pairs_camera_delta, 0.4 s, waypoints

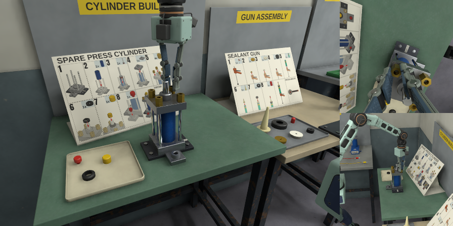R 5 -90 639, 0 90 43, 85 23 -48, 18. Base. Camera 400, -1 -90 -44

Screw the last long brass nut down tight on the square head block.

position x=+0 y=+0 z=+0 rotation rx=+0.3 ry=+35.3 rz=+17.1 grip=-6 | base forward=+0 left=+0 turn_left=+0.0
